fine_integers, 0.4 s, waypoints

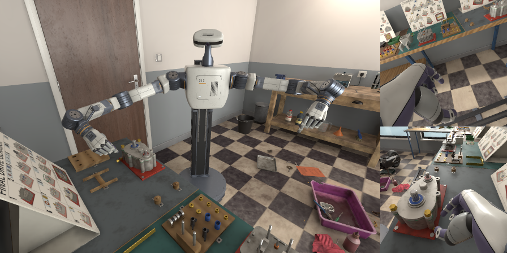R 506 -510 927, -32 49 -81, 84 54 0, 13, tips 15 27 124, 15 67 125, 6 44 74, -10 40 66, -21 39 60. L 533 380 1025, -19 -24 -95, -77 64 -1, 41, tips 15 -8 124, 15 -85 126, 7 -44 74, -10 -40 66, -22 -39 60. Base. Camera 1264 -223 1379, -91 9 -41, 9 100 1
50564,-50996,92701,-12301,-22443,-3959,1317,1492,2698,12407,1516,6673,12526,626,4357,7437,-993,3991,6617,-2142,3904,5955,53259,37990,102473,12076,-25861,2011,4112,1531,-834,12449,1481,-8533,12569,656,-4358,7444,-986,-3976,6579,-2155,-3880,5993,0,0,0

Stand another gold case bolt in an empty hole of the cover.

50535,-50998,86387,-11716,-22141,-4074,1310,1489,2700,12408,1494,6668,12525,588,4405,7434,-977,3983,6615,-2116,3906,5959,53269,37983,102472,12074,-25858,2010,4128,1528,-858,12450,1478,-8514,12569,658,-4359,7454,-991,-3980,6572,-2133,-3877,5992,0,-2,1
